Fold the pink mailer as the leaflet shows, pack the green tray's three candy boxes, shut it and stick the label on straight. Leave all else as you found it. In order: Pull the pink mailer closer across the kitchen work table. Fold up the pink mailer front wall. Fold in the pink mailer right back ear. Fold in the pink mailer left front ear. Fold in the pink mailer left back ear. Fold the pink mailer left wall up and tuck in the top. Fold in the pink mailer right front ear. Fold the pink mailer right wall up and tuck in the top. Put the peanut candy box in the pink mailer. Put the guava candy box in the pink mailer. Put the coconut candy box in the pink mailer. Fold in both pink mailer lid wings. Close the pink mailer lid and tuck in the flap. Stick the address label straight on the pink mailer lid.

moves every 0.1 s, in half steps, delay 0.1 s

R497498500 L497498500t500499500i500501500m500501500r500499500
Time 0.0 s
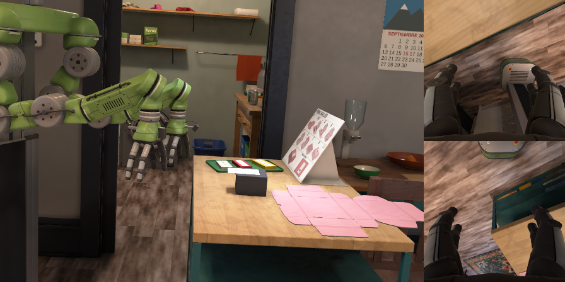C510 R455591602500600500537500593126t518426647i518574647m482574647r482426647e382552611 L468603707500600500463500407126t518574647i518426647m482426647r482574647e395567708

R502498465483496498500 L505498491496506498500t500495500i500505500m500505500r500495500
R511498412458492498500e512514498 L518496478489514496500i500505500m500505500r500495500e507500499
R517488375440488499500 L529492466485520494500t500496500i500505500m500505500r500495500
R519474364432484501500 L535488464485520494500t500497500i500504500m500504500r500496500
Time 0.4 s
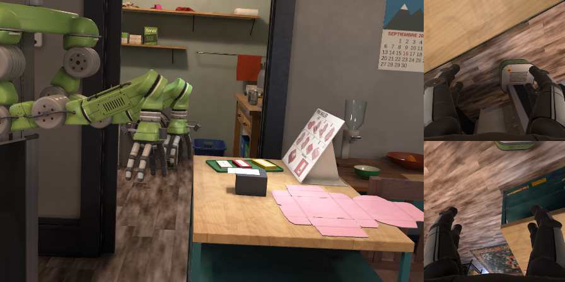C510 R456591589501598481534518592126t518426647i518574647m482574647r482426647e383553611 L471603704502600495457496410122t518569647i518431647m482431647r482569647e396567708

R518454370430482503500 L535484464485522491500t500497500i500504500m500504500r500496500
R517440375427480505500 L536482465486522489500t500497500
R519424387427480508500 L538478467487522487500t500501500
R521410398426480511500 L540476467486522486500t500494502i500510502m500510502r500490502
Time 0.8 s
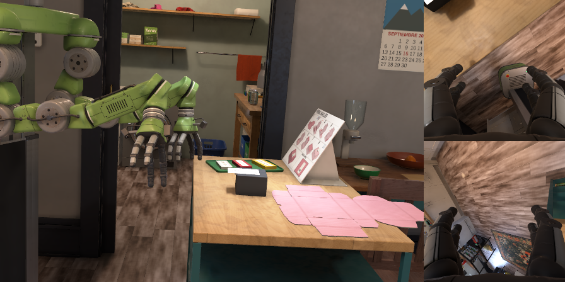C510 R461580561504577437521561576126t518426647i518574647m482574647r482426647e385555610 L479600696506599484442490419114t518565647i518436647m482436647r482564647e402566707

R526398412426478514500 L543476468487522484500t500499500i500500499m500500499r500500499
R533388427424476518500e508504501 L546476468489522483500t500496501i500506501m500506501r500494501
R538380446422476522500 L550474470489522480500t500501499i500495499m500495499r500505499
R544374465423474526500 L551474471490522478500t500501499
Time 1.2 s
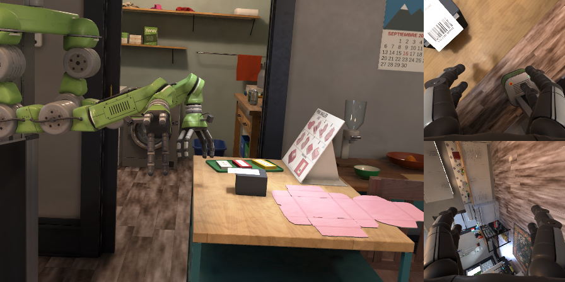C510 R468558543510536407502593537126t518426647i518574647m482574647r482426647e388557610 L489595689513596474429491430106t518563648i518440647m482440647r482560648e410566707

R553372486423474529500 L553474473491522476500i500496499m500496499r500504499
R558374505423474532500 L555474473493522475500
R567384526421474536500 L558476473494522474500
R575396545422474540500 L561476477496522470500
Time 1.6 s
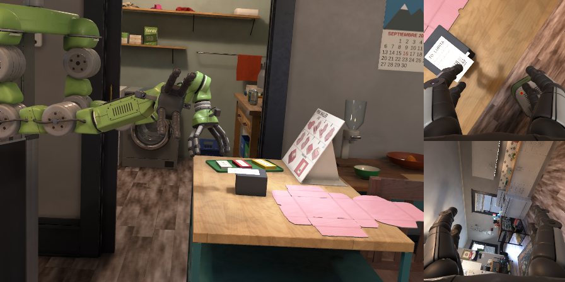C510 R480530540525488404479596482126t518426647i518574647m482574647r482426647e390557610 L502590683524591466418500443112t518564647i518436647m482436647r482564647e417567707

R583414564423474544500 L562478478498520468500
R586430577422476547500 L563480482499520467500
R590456589423476552500 L564482484502520468500
R591478596423478554500 L566484486505520465500
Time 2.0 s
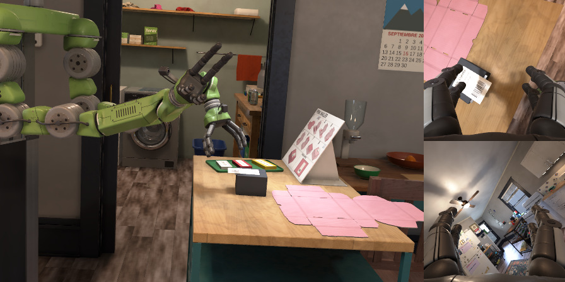C510 R499512555550452427459561432126t518426647i518574647m482574647r482426647e392559610 L516585679537584460412518457112t518564647i518436647m482436647r482564647e424569706

R591506599426480558500 L564486487507518464500
R588530596427482559500 L565490491508516462500
R583556590428484563500e506492495 L565490494511516463500
R574578582429486565500 L562494497514516463500
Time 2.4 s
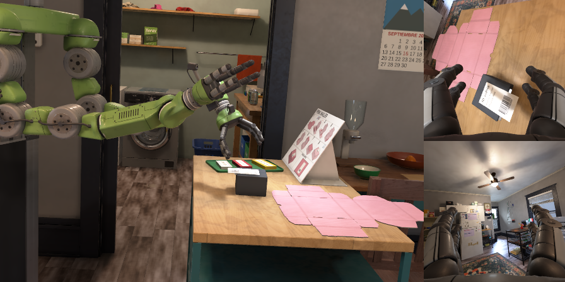C510 R519515576578450463456499410126t518426647i518574647m482574647r482426647e394559610 L531583676551575458414543471112t518564647i518436647m482436647r482564647e429570706

R563598568430490567500 L561496499514514463500
R552614551432492568500 L560500501517512463500
R538624531433494570500 L561502502518512462500
R524632514433498570500 L559504503521512462500
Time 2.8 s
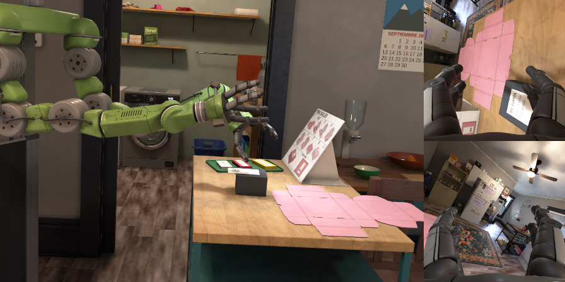C510 R533537590597481486477439424126t518426647i518574647m482574647r482426647e395555609 L545582676565565460426566486112t518564647i518436647m482436647r482564647e433572705

R506634495436502570500 L556504506524510463500
R491632473439506570500 L552506507524508463500
R472624453437510569500 L550508508525506464500
R458614436437512569500 L549506509527506463500
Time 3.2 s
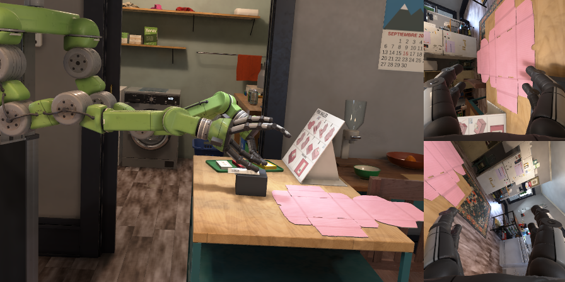C510 R534567587596524482515409461126t518426647i518574647m482574647r482426647e397548609 L559583677577552464445584504112t518564647i518436647m482436647r482564647e436573704

R462578446455510552500 L533504509521504472500
R479532474479506525500 L512504506510500487500
hold
hold
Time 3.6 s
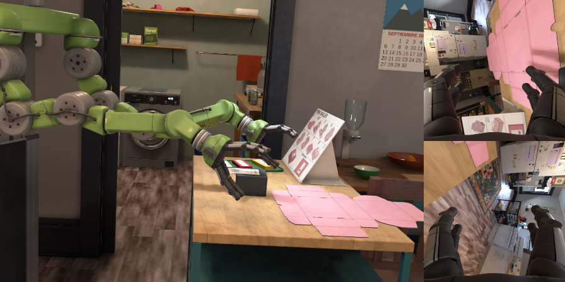C510 R528582578584544468541410485126t518426647i518574647m482574647r482426647e398549608 L565584679584544468459590515112t518564647i518436647m482436647r482564647e437574704

hold
hold
L497498497
L495496497
hold
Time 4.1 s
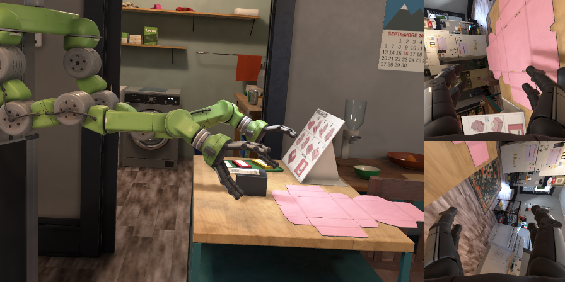C510 R528581578584544468541410484126t518426647i518574647m482574647r482426647e399549609 L565584679584544468459590515112t518564647i518436647m482436647r482564647e437575704

R494496499
L497496500
hold
hold
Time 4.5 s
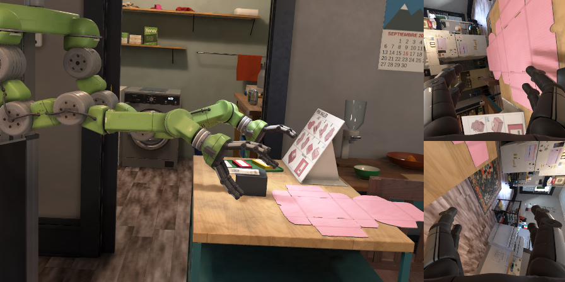C510 R528581578584544468541410484126t518426647i518574647m482574647r482426647e398549609 L565584679584544468459590515112t518564647i518436647m482436647r482564647e437575704

B504498503
B510494508
B518489514
B525485518
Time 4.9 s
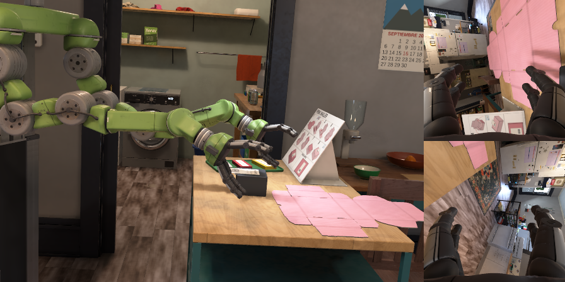C510 R531581580585543469541410485126t518426647i518574647m482574647r482426647e400549608 L566583681585544469459590514112t518564647i518436647m482436647r482564647e438575703

B532481523
B537478527
R499500498 B542476531
B547474534
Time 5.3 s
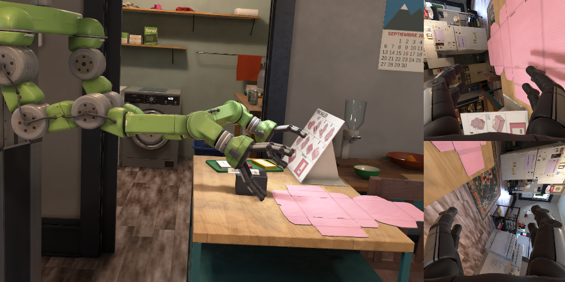C510 R547582579587544475542410488126t518426647i518574647m482574647r482426647e413549600 L575584683586544476458590512112t518564647i518436647m482436647r482564647e445575698

B550472537
B552471539
B554470540
B555470540
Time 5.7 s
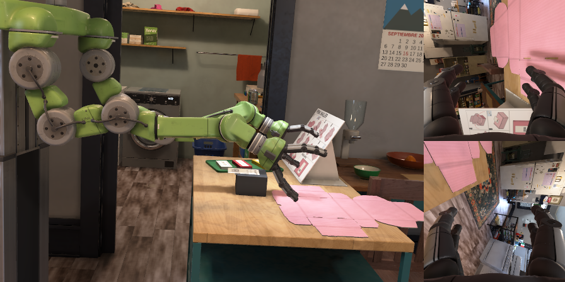C510 R572581584589544485543410493126t518426647i518574647m482574647r482426647e436549590 L588584690589544485457590507112t518564647i518436647m482436647r482564647e456575690

B554470539
B552471538
B549472536
B545474534
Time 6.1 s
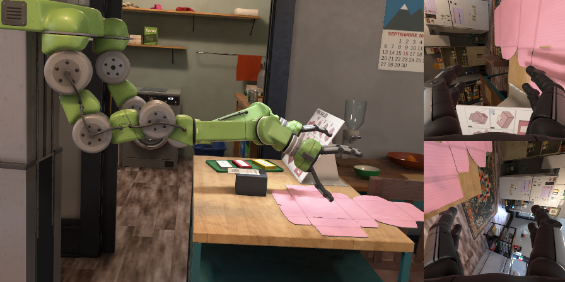C510 R597582591590544495544410498126t518426647i518574647m482574647r482426647e461549581 L601584698590544496456590502112t518564647i518436647m482436647r482564647e470575684

B541477531
B536479527
B530482522
B524486518
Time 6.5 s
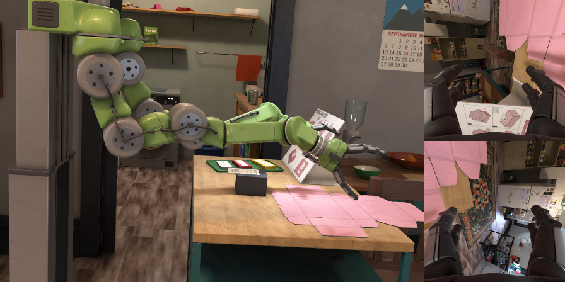C510 R615582599590544503544410501126t518426647i518574647m482574647r482426647e481549577 L610584706590544503456590498112t518564647i518436647m482436647r482564647e481575680

B517490513
B510494507
hold
hold
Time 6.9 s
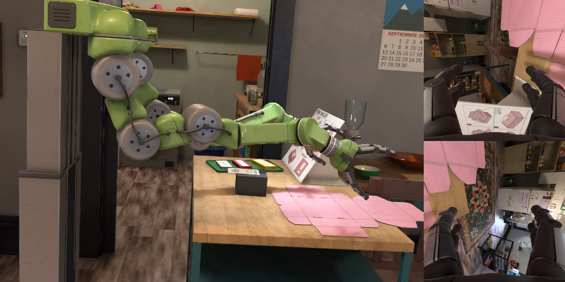C510 R622582602590544506544410503126t518426647i518574647m482574647r482426647e490549575 L613584709590544506456590496112t518564647i518436647m482436647r482564647e486575678

hold
hold
hold
hold
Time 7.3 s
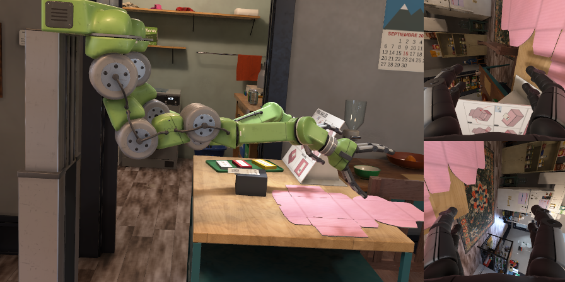C510 R621581603590544506543410503126t518426647i518574647m482574647r482426647e491549576 L612583709590544506456590496112t518564647i518436647m482436647r482564647e486575678

hold
hold
hold
R508528501e517524505 L510528502e503496500
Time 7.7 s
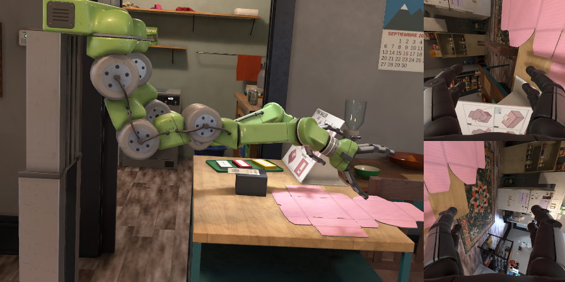C510 R621581602590544506544410503126t518426647i518574647m482574647r482426647e491549576 L613584709590544506456590496112t518564647i518436647m482436647r482564647e486575678

R521562504500500497500 L525560505502500499500
R528580506 L535578505502502499500
R529574507499500496500 L535576505500502497500
R522570505 L528574506
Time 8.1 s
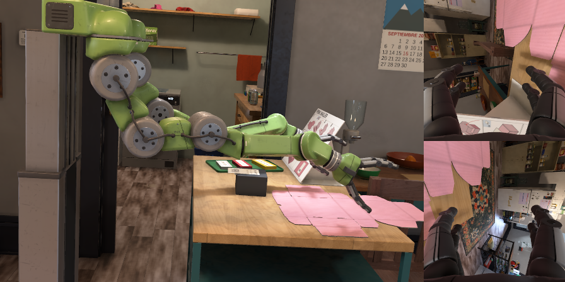C510 R626594603590543506543410503126t518426647i518574647m482574647r482426647e495554577 L618596710590543506457590497112t518564647i518436647m482436647r482564647e489574679

R515564503502500496500 L521566506
R507550502 L510552502502500499500
R497538500e511530504 L499540498e514486504
R491518502500500503500e505514503 L488522489e500500497
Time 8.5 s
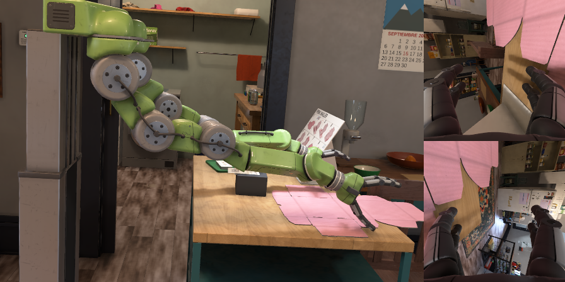C510 R630607605591541506541409502126t518426647i518574647m482574647r482426647e501560579 L623610711590542506458591498112t518564647i518436647m482436647r482564647e494570681

R487506497499500508500e504498502 L484504480500500503500e491512489
R493500475499500508500e502494490 L486502460499500506500e491518479
R497500448499502508500e504496476 L493502441499500508500t500503500r500502500e496512485
R500502433500502510500e505500471 L499502429t500503499e500510469
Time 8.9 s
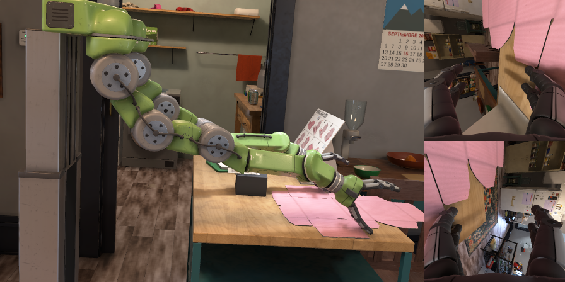C510 R629609602589545505545411503126t518427647i518574647m482574647r482427647e500562578 L621611706589544506456590498110t518562647i518436647m482436647r482562647e492573679

R501502428500500510500e506500467 L501502428499500506500t500504499r500503499e501506482
R502502426499500511500e509492467 L501502425499502506500r500503499e503504482
R502502426499500511500 L500502423499502506500t501505499
R505504424500500513500e518490468 L500502420499500508500r500503499
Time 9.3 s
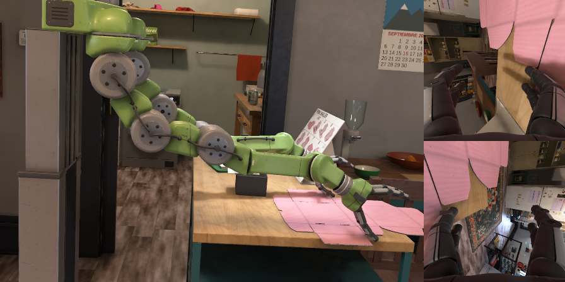C510 R629609587585552505552414503126t519427647i518574647m482574647r482427647e501562571 L622611692588548505452588498111t518562647i518436647m482436647r482563647e491575672

R507506422499502514500t500498499e522490467 L500504420499500508500r500503499
R509518426499502514500e532482469 L498504424499500506500t500505499
R510524433499502514500e536478471 L493504428499502506500r500503500e501502482
R500526436500500516500e529482472 L486504432498502507500e495500471
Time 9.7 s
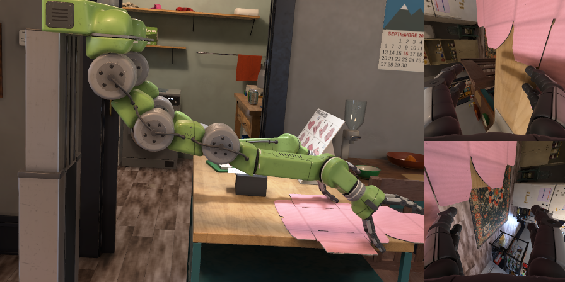C510 R631613572580560504560420503126t519426646i518574647m482574647r482426647e505560564 L622611676585552504448585498111t518563647i518436647m482436647r482564646e491576665

R485518437500500516500 L476504432498500507500t501505499
R468512441498500517500 L462506438499500508500t501505499
R454508447498500517500t500501501 L453506445
R443504464500502516500 L440506461499500506500
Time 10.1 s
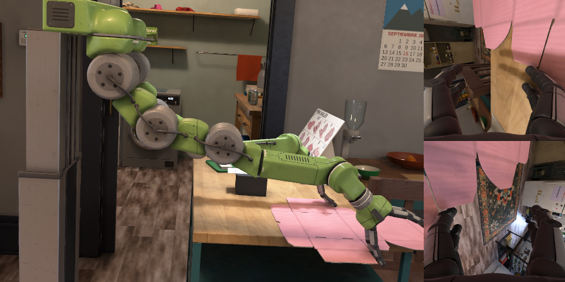C510 R628617559572569503569428503126t519426646i518574647m482574647r482426647e507558558 L617612663582556504444583498112t519563647i518436647m482436647r482564647e488578659

R438504481500502516500 L433506477499500506500
R458500493 L452504492r500504499
L480504498t500506499
R498500501500500503500
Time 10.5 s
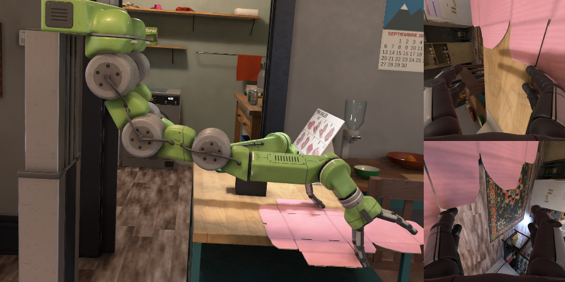C510 R618618555566575503575434503126t519427647i518574647m482574647r482426647e500562556 L606612659581558503442581498112t519564647i518436647m482436647r482564647e479584657

Lr500503499
R498500501500500500500t500499499
Lr500502499
Lt500504499
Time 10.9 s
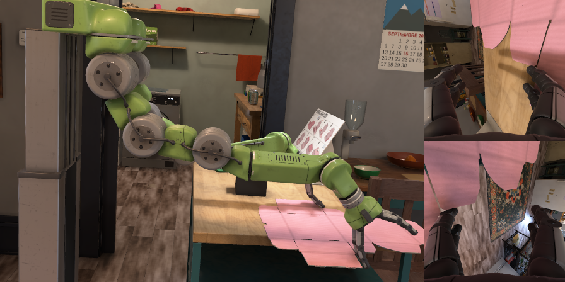C510 R618618555566575503575434503126t519426647i518574647m482574647r482426647e500561556 L607612659581559503441581498113t519565647i518436647m482436647r482565647e479584657

Lr500501499
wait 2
Lt500504498r500499500
Lr500499501
hold
R498498501
hold
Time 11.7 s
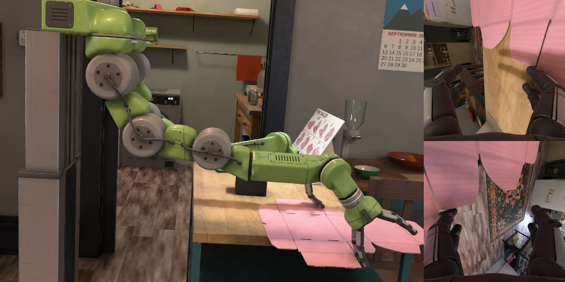C510 R618618555566575503575434503126t519426646i518574647m482574647r482426647e500562556 L607612659581559503441581498112t519564646i518436647m482436647r482564647e479584657

Lt500504500
B499500500
B497500500
B495500500
L496504501 B494500500
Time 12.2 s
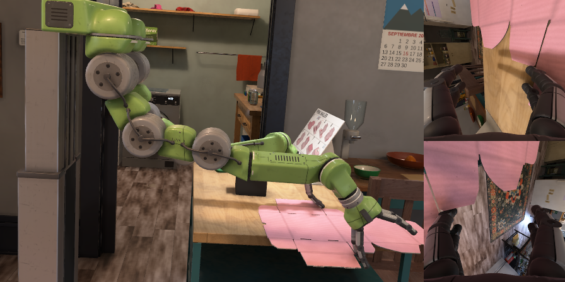C510 R618618555566575503575434503126t519426646i518574647m482574647r482426647e499561556 L606612659581559503441581498111t519563647i518436647m482436647r482563647e478584657

R496498501 Lt499505499 B493501500
B492501500
Lt500506499r500502499 B491501500
B490500500
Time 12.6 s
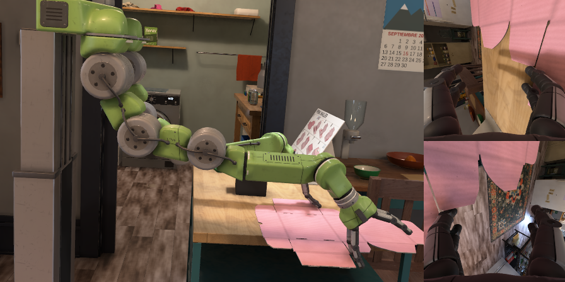C510 R614618555566575503575434503126t519426646i518574647m482574647r482426647e496562556 L603612659581558503442581498111t518563647i518436647m482436647r482563647e475584657

B489500500
Lt500507498 B489500500
Rt500500501 Lr500502499 B489501500
Lt500507498 B490501500
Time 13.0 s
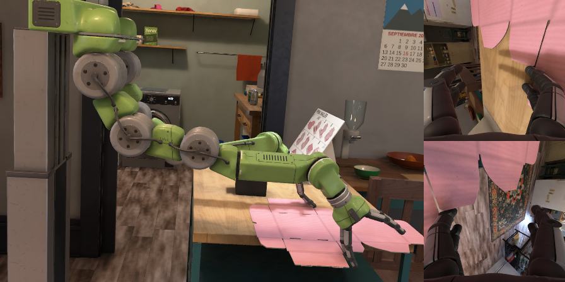C510 R610618555566575503575434503126t519426646i518574647m482574647r482426647e492562556 L598612659581558503442581498111t518563647i518436647m482436647r482564646e471584657

R498498501 Lt500507498r500501500 B490501500
B491500500
Rt500500499 Lt500507498 B492500500
B493500500
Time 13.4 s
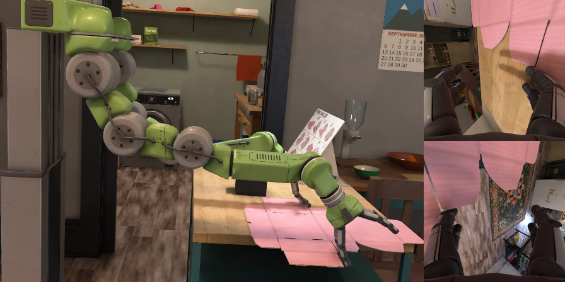C510 R606618555566575503575434503126t518426647i518574647m482574647r482426647e488561556 L594612659581558503442581498112t518563647i518436647m482436647r482564646e467584657

Lt500507498 B493501500
B495500500
Lr500501500 B496500500
Rt500499500
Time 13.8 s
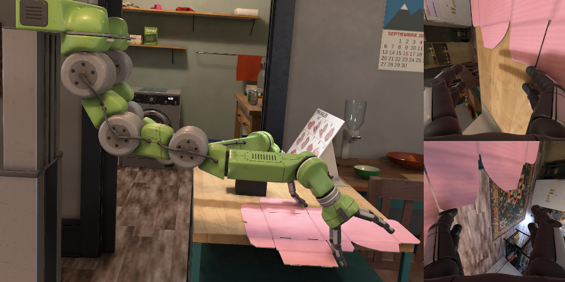C510 R603618555566575503575434503126t518426646i518574647m482574647r482426647e485561556 L592612659581558503442581498112t518564646i518436647m482436647r482564647e464584657

Lt501507498
B499500500
B497500500
Lt500507499 B496500499
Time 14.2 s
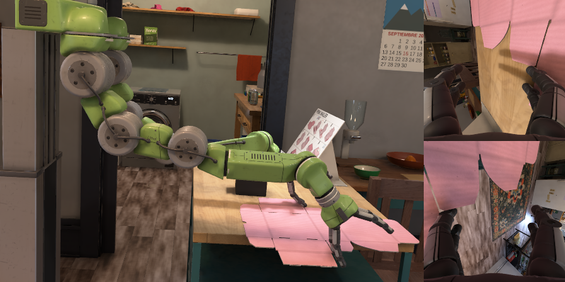C510 R603619555566575503575434503126t518426647i518574647m482574647r482426647e485561556 L591612659581558503442581498112t519564646i518436647m482436647r482564647e463584657

Lr500501500 B495500499
B493501500
B491501500
Lt500508498 B491501500
